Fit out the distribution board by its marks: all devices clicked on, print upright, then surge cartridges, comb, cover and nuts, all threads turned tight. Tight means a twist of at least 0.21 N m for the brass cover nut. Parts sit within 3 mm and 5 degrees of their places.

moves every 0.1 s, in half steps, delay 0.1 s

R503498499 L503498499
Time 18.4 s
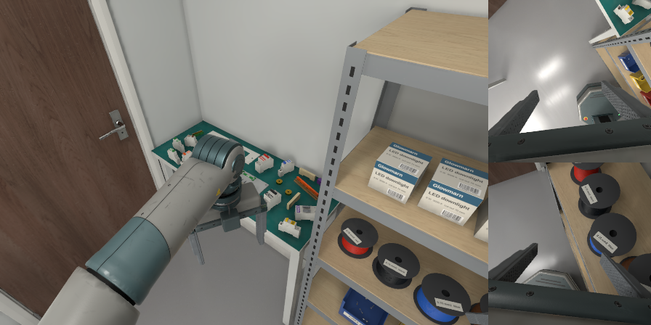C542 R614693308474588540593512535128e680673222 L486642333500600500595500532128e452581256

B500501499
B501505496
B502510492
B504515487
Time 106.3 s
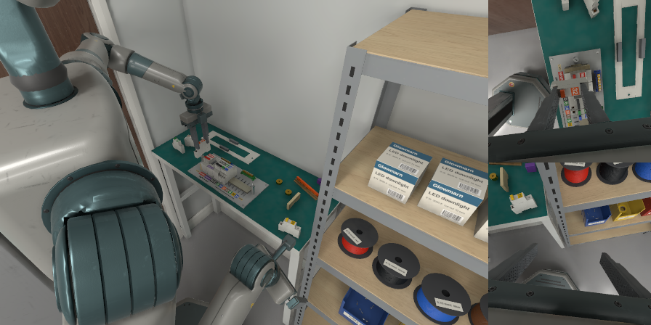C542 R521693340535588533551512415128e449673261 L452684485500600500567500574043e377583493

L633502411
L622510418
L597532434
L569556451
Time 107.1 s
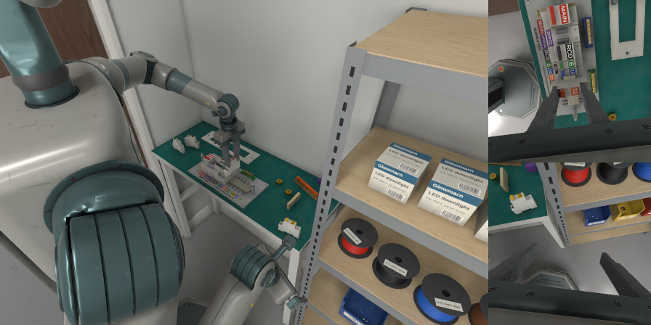C542 R521693340535588533551512415128e449673261 L479695467499600500567500574043e404599493

L501534498
hold
hold
L499498497
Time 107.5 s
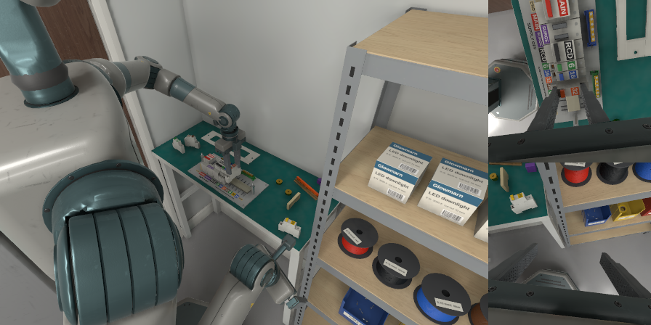C542 R521693340535588533551512415128e449673261 L479704467500600500567500574043e406602492

L499496497500498500500
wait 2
L495506502
L489516507
L489522507
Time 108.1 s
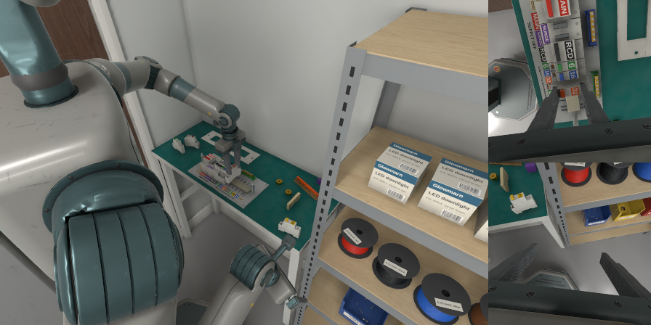C542 R521693340535588533551512415128e449673261 L479704467500600500567500575043e406602492

L492522504
L497518501
L499518497
L499520497
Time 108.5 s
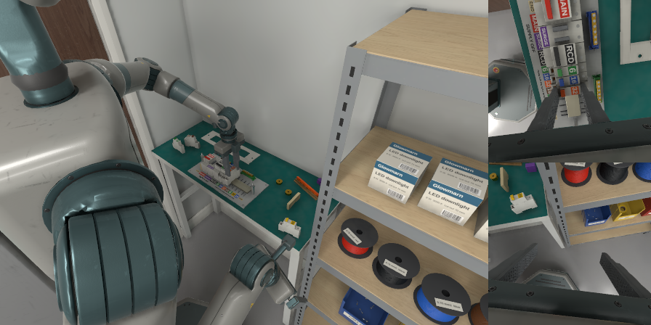C542 R521693340535588533551512415128e449673261 L478708468500600500567500575043e405604492

L499522497
L499524497
L499528497
L499530497
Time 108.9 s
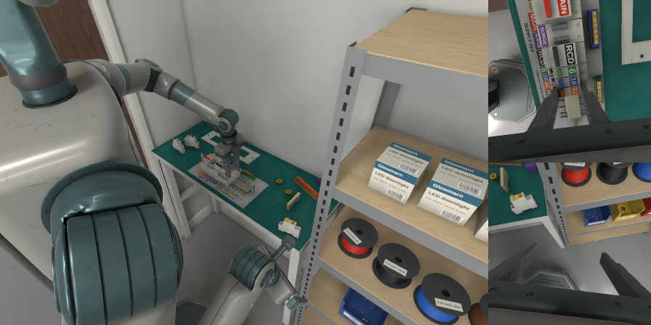C542 R521693340535588533551512415128e449672261 L478709468500600500567500575043e406605491

L499528497
L498518499
L498508499
L499502497
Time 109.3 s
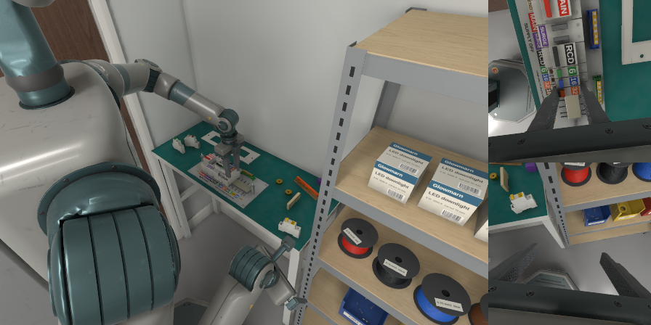C542 R521693340535588533551512415128e449672261 L478709468500600500567500575043e406605491

L499500497
L499498497
hold
hold
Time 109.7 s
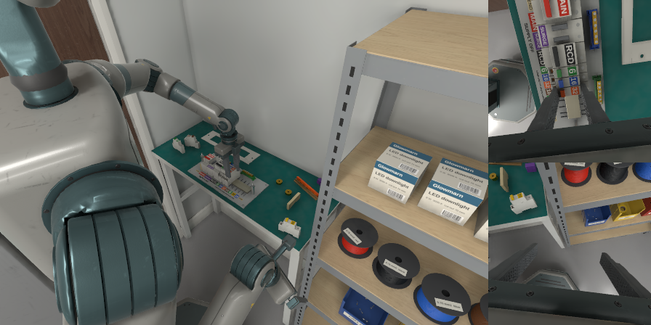C542 R521693340535588533551512415128e449673261 L478709468500600500567500575043e405605492

hold
L499500497500500500510
L499500497500500500508
hold
hold
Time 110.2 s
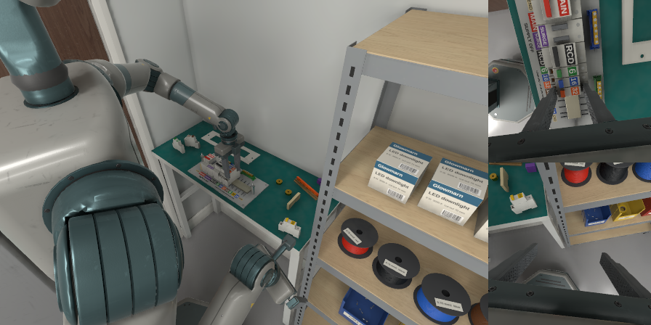C542 R521693340535588533551512415128e449673261 L478710468500600500567500575051e405605492

L499490497
L498476499
L490458509500490500500
L477438528500476500500
